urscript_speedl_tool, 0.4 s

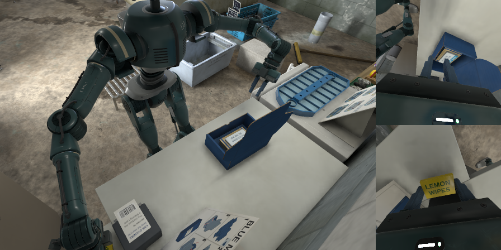R -230 752 118, 0 100 0, -35 0 94, 74. L 334 623 731, -35 87 -35, 70 -1 -71, 26. Base. Camera 802, 3 77 64, 100 -4 0

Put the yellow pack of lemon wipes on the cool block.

speedl(in_tool([0.027, 0.081, -0.157, 0.00, 0.00, 0.00]), a=5) # right
rq_move(89) # right
speedl(in_tool([0.000, 0.000, 0.000, 0.00, 0.00, 0.00]), a=5) # left
rq_move(195) # left
set_base([0.000, 0.000, 0.000])
